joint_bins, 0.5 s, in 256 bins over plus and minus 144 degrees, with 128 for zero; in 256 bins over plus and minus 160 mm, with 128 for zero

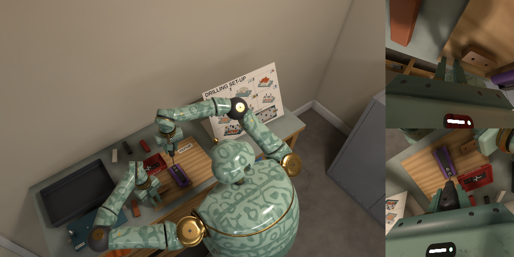R joints 143 -9 -96 67 -89 114 50, 456 109 198, -1 2 -100, 21 98 2, 33. L joints 124 66 -105 125 -99 117 33, 359 267 24, -40 -10 -91, 24 -97 0, 18. Torso joints 189. Base. Camera -222 366 1269, 53 -29 -79, -55 -83 -6

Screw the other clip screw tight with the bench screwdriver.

128 128 128 128 128 128 70 0 128 128 128 128 128 128 128 41 128 128 128 128
